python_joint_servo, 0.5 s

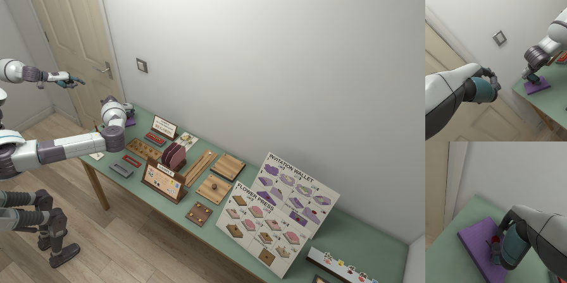R joints 112 24 -100 90 46 -64 75, 836 33 17, 0 -1 -100, 100 8 0, 10, tips 24 35 133, 26 76 135, 8 55 83. L joints 109 75 -68 144 48 -74 62, 600 235 294, 33 1 -94, -93 15 -33, 0, tips 45 -96 117, 40 -136 150, 8 -50 80. Torso joints 406. Base. Camera 95 -1451 1466, 51 45 -73, 69 -72 4
right.servo_j([1.953, 0.427, -1.738, 1.577, 0.803, -1.120, 1.308])
right.gripper.move(0.010)
right.move_thumb(0.024, 0.035, 0.133)
right.move_index(0.026, 0.076, 0.135)
right.move_middle(0.008, 0.055, 0.083)
left.servo_j([1.901, 1.309, -1.181, 2.514, 0.830, -1.291, 1.090])
left.gripper.move(0.000)
left.move_thumb(0.045, -0.096, 0.117)
left.move_index(0.040, -0.136, 0.150)
left.move_middle(0.008, -0.050, 0.080)
torso.move(0.406)
base.move(0.000, 0.000, 0.000)

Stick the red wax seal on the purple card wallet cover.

right.servo_j([1.952, 0.427, -1.737, 1.577, 0.803, -1.121, 1.307])
right.gripper.move(0.016)
right.move_thumb(0.024, 0.032, 0.133)
right.move_index(0.025, 0.081, 0.135)
left.move_index(0.040, -0.135, 0.150)
left.move_middle(0.008, -0.049, 0.081)
